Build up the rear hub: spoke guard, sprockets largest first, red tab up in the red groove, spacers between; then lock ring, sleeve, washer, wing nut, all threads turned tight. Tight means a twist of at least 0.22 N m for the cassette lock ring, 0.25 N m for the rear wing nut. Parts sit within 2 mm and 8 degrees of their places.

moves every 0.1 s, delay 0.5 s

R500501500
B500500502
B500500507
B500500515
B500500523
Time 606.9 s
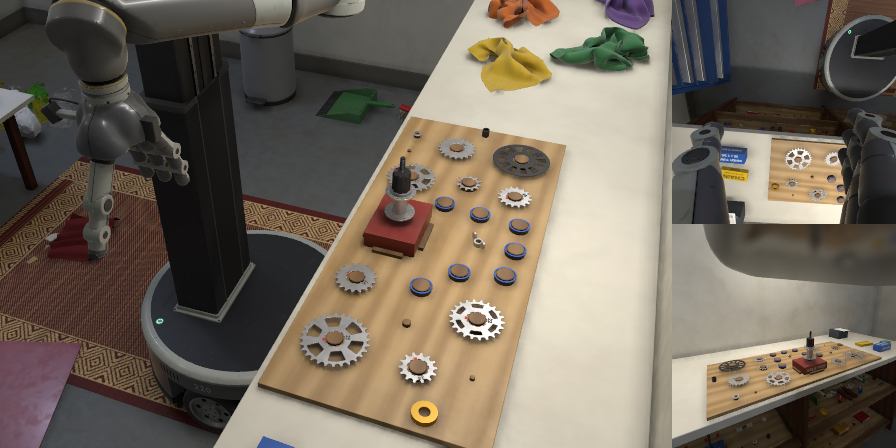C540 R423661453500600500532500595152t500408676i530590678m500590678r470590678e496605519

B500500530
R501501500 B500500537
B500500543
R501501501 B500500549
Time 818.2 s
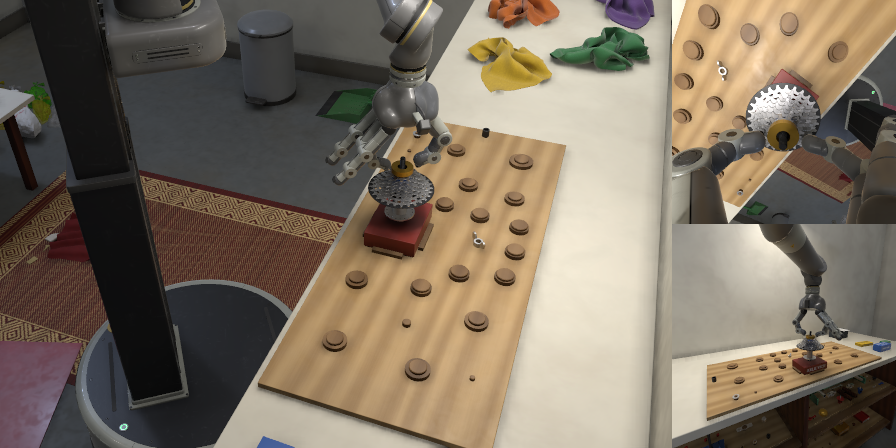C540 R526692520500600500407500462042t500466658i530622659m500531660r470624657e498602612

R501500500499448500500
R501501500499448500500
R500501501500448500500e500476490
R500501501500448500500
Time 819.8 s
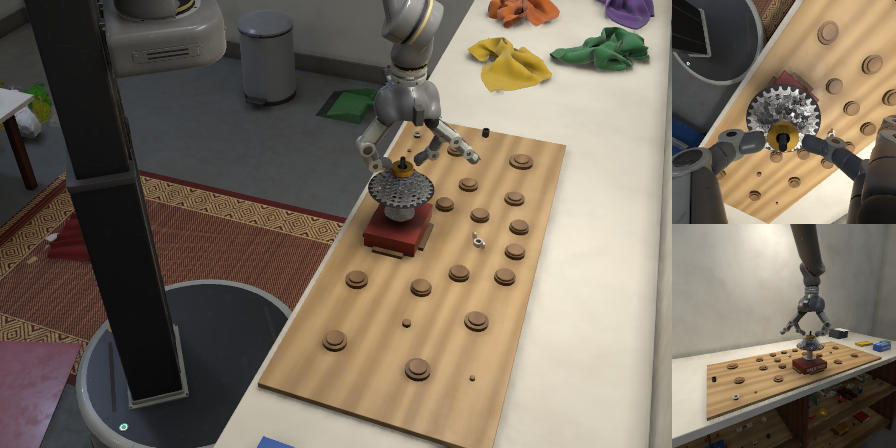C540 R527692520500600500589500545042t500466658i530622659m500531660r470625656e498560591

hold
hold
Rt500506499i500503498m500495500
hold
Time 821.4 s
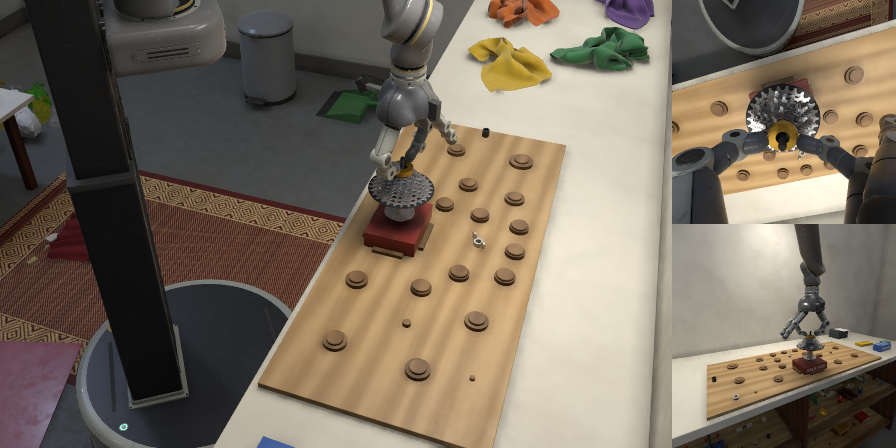C540 R527692520500600500563500578032t500470658i530618663m500525660r470618663e497557588

R500502500500553500500i500492505r500492505
R500502499500553500500t500506498i500492504m500491497r500493504
R500502499500553500500e502524517
R499502499500553500500
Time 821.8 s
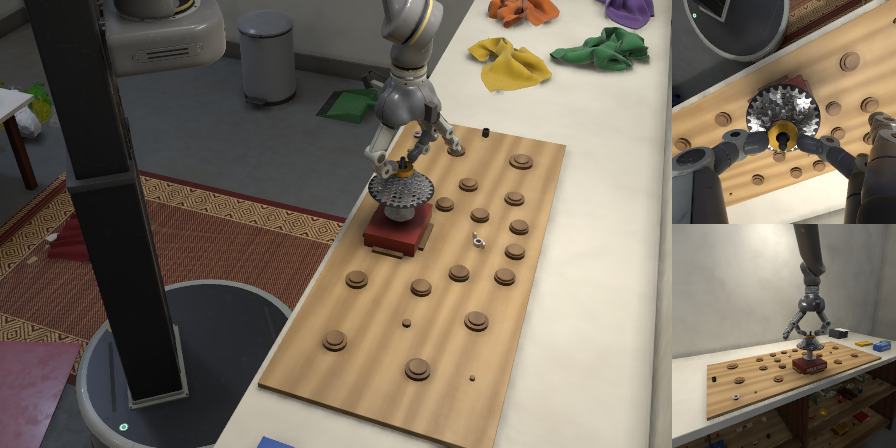C540 R527691520500600500587500549031t500470658i530608670m500525660r470608670e498561592

R499502500500553501500i500496502r500498501e501525515
R499502500500553501500
R499502500500552500500
R498502500500552500500e500524511
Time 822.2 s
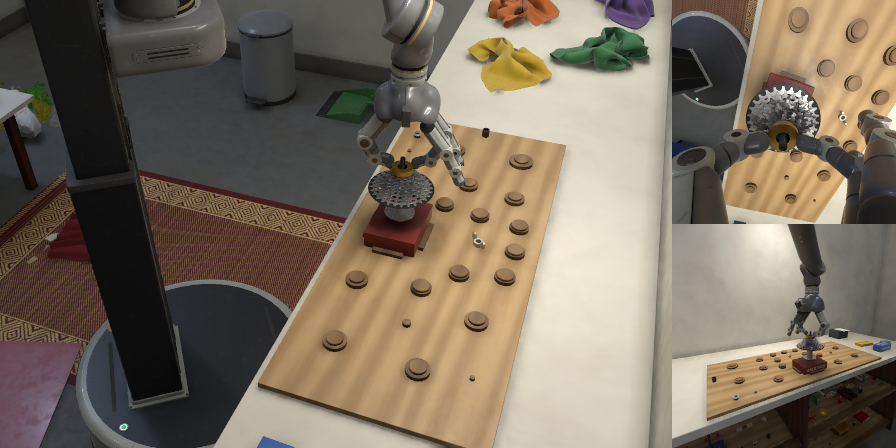C540 R527692520500600500595500469030t500471658i530598675m500524660r470600675e499572600

R498502500500552500500
R498502500500551500500
R498502501500551500500e498525510
R498502501500551501500
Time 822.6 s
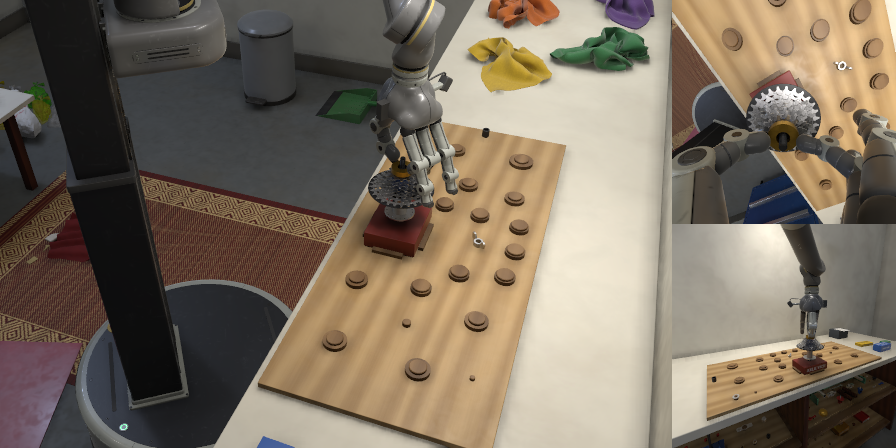C540 R527692520500600500543500409029t500472658i530595676m500525660r470598675e499582605

R498502501500550501500
R498502501500550500500e498522505
R498502502500550500500
R499502502500550500500
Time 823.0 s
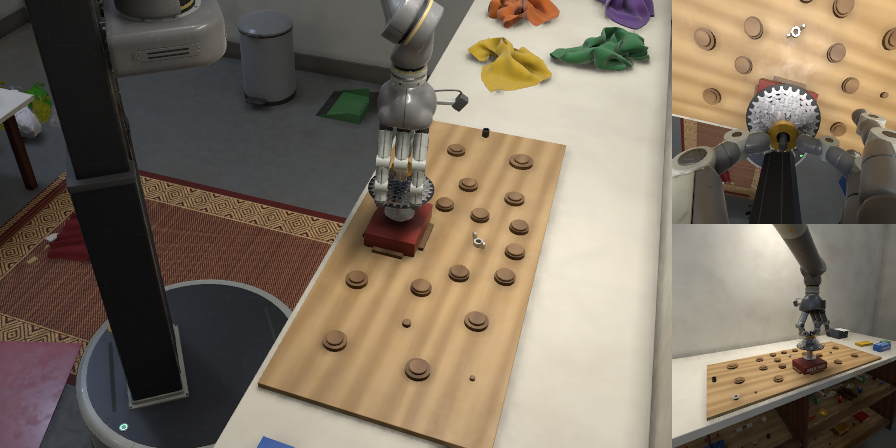C540 R527692519500600500465500406029t500472658i530595677m500525660r470598675e499593610

R499502502500550500500e496525505
R499502502500550500500
R500502502500550500500
R500502502500550500500e496522502
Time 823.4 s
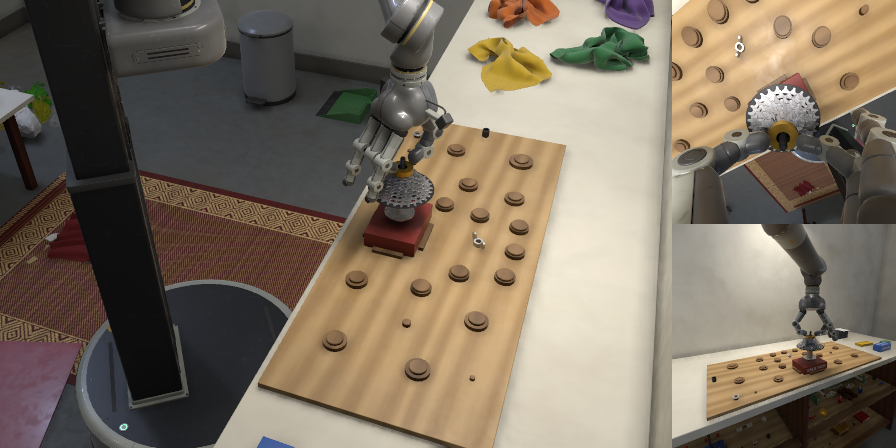C540 R526692520500600500409500458029t500472658i530595677m500524660r470598675e498603612

R500502502500550500500
R500502502500550500500
R501502502500550500500e496523498
R501502501500538500500
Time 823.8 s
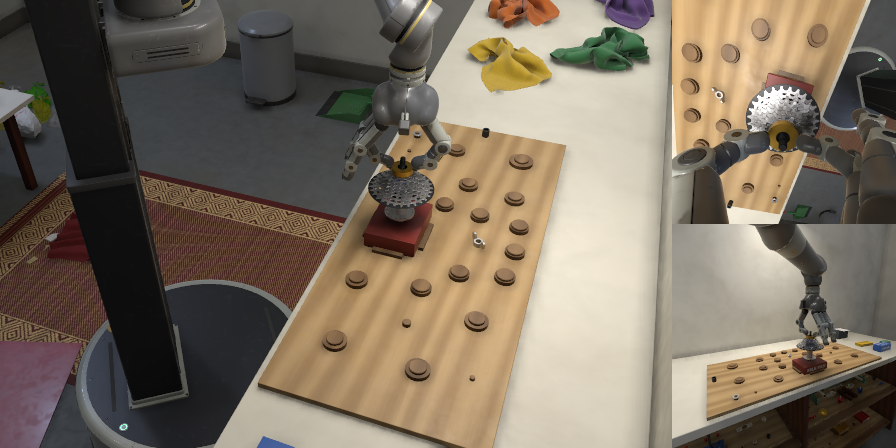C540 R526692520500600500406500534029t500471658i530595677m500524660r470598675e497613614

R501502501500518500500
hold
hold
Rt500504498m500493497r500499500
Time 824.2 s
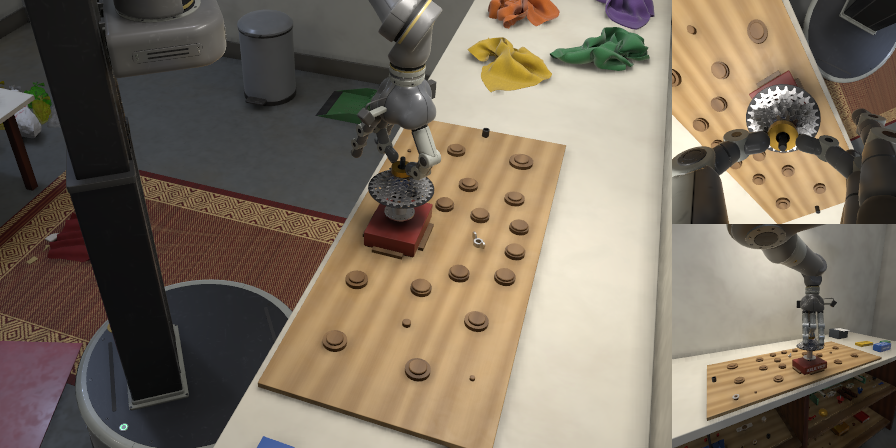C540 R526692520500600500457500590029t500471658i530595677m500524660r470598675e495624614

Rt500501499m500498499
Rt500499500m500501500r500501500
Rt500498500m500502500r500501500
Rt500496500m500504500
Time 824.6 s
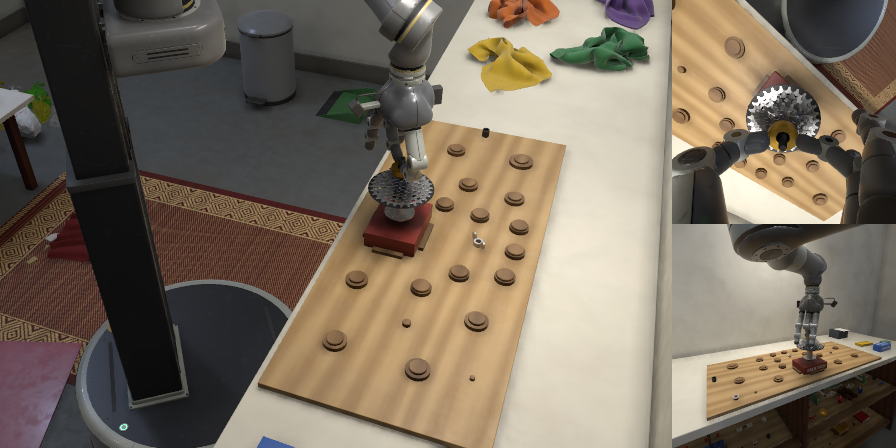C540 R526692520500600500472500596029t500471658i530595677m500524660r470597676e494626614

Rt500494500i500507497m500507500r500506497
Rt500496500i500517491r500514492
Ri500521487r500515491
Ri500519487r500511492
Ri500513491r500507495
R500501501500497500500i500510492r500505496
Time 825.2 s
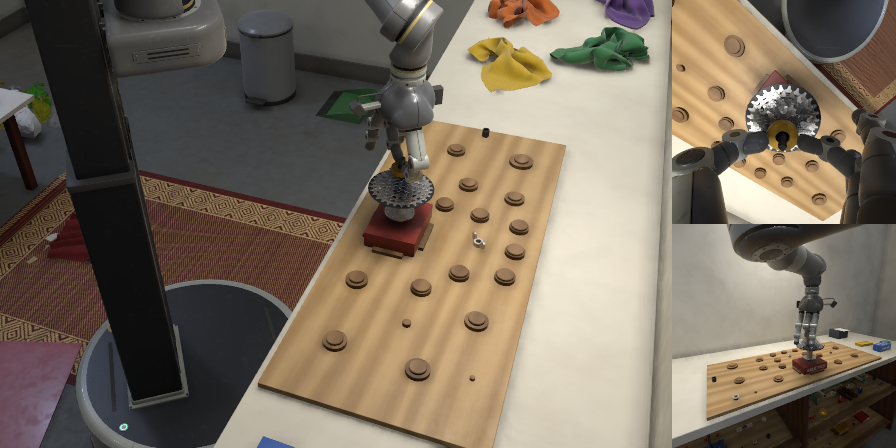C540 R527692520500600500472500596036t500468658i530596676m500527660r470599675e494626614

R499501500500478500500r500507495
R499501500500459500500i500503497e504482500
R500501500500451500500i500504496r500505496
R500501500500450500500i500505496r500506494
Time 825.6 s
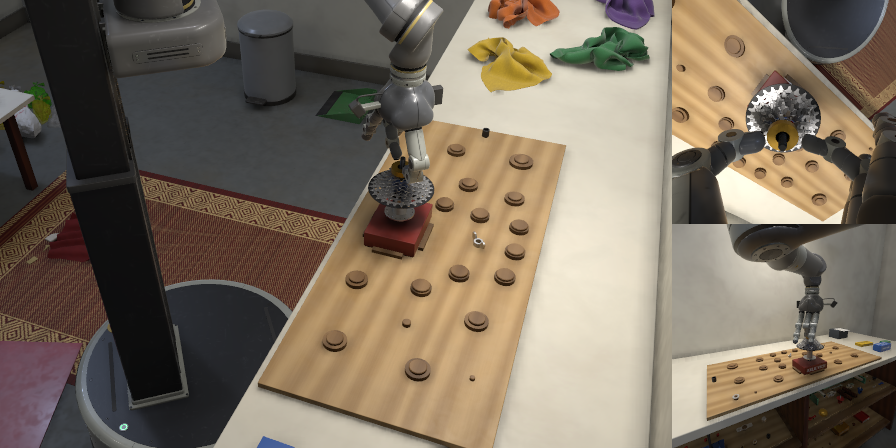C540 R527692520500600500472500596042t500466658i530618662m500531660r470612667e494626614

R500501500500450500500r500506494e504478499
R500501500500450500500
R500501500500450500500i500501499
R500500500499450500500r500505496e502477499
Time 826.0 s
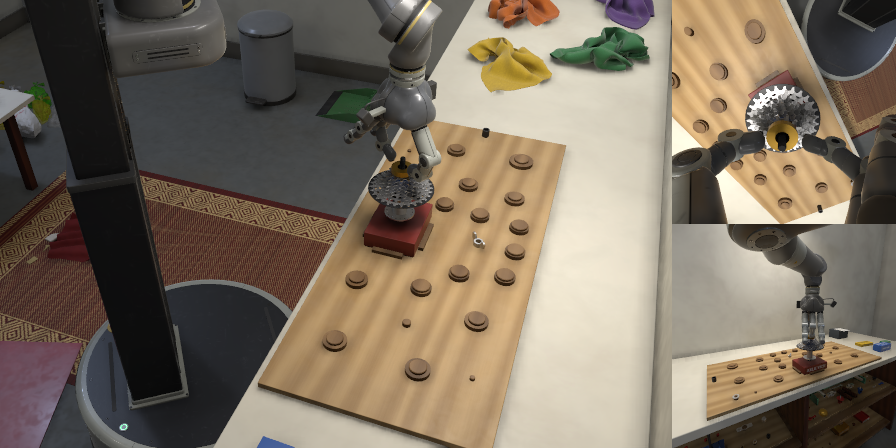C540 R526692520500600500428500569042t500466658i530621660m500531660r470618662e496619614

R500500500499450500500
R500501501500450500500e502477497
R501501500500450500500r500504496
R501501499500451500500e502478495
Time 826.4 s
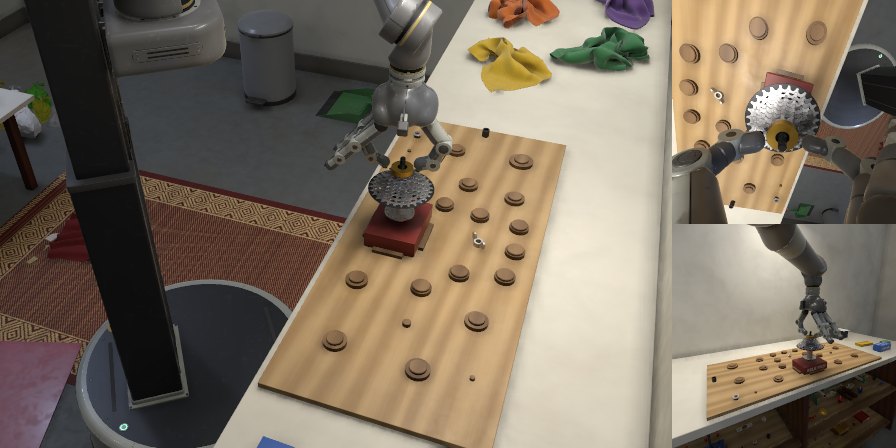C540 R526692520500600501400500498042t500466658i530625656m500531660r470619662e498608613

R500501500500451500500
R500501501500450500500r500504496e501479494
R501500500499450500500
R500501500499450500500
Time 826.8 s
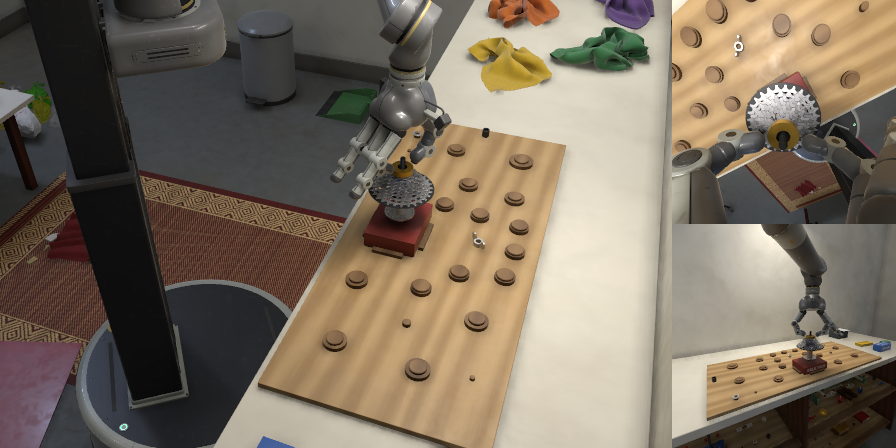C540 R526692520500600500431500428042t500466658i530625657m500531660r470623659e499598611

R500500501500450500500e500477491
R500500501500449501500
R501501501500448500500e500477489
R501501501500448500500
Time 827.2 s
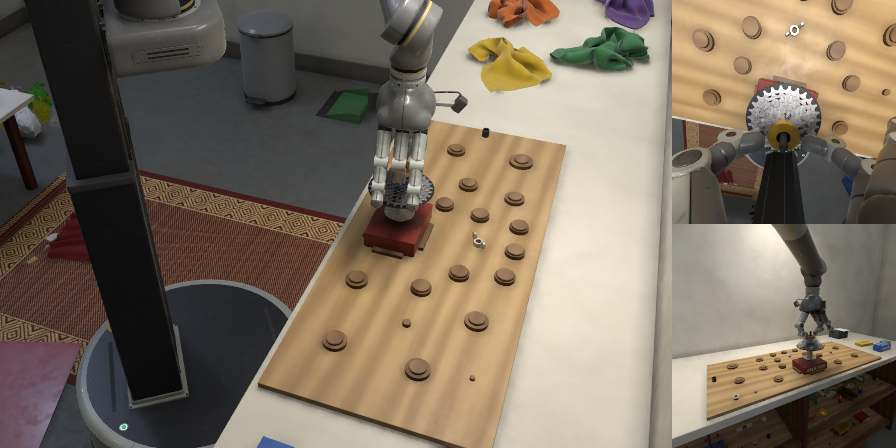C540 R527692520500600500501500400042t500466658i530625657m500531660r470622660e499588608

R500501501500448500500
R500501501500448500500e498478487
R500501501500448500500
R500501501499448500500
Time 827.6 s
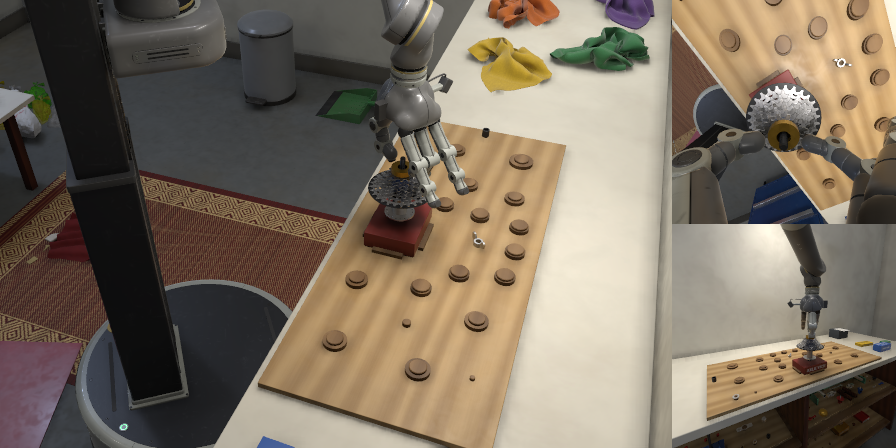C540 R527692520500600500572500431042t500466658i530625657m500531660r470622659e500578603

R500500501499447500500e496478485
R499500501500447500500
R500501501500455500500
R500501500500475500500e498491493
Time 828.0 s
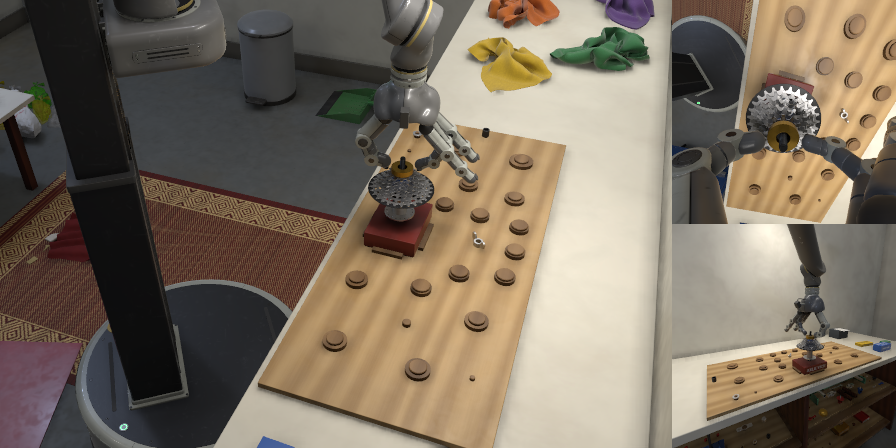C540 R527692520500600500600500505042t500466658i530625657m500531660r470622659e499567596

hold
hold
hold
Rt500506500m500495500r500503497
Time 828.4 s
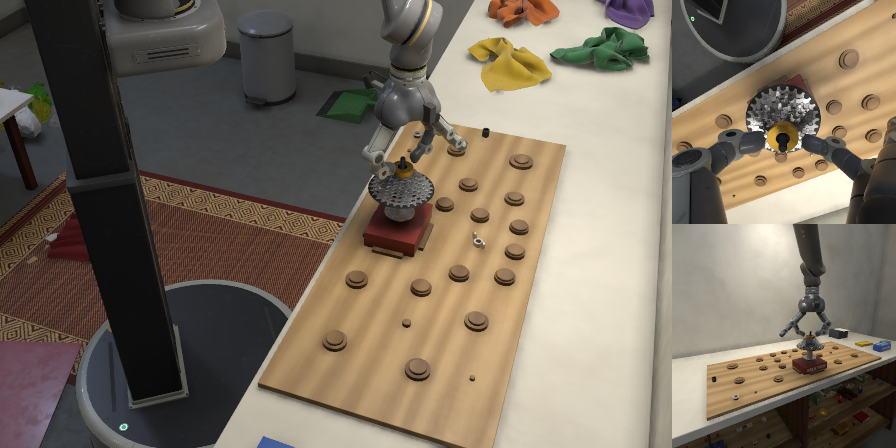C540 R527692520501600500567500574042t500466658i530625657m500531660r470622659e497557588

hold
Rt500506500m500495500
Rt500504500m500495500
Rt500499499m500499499r500503497
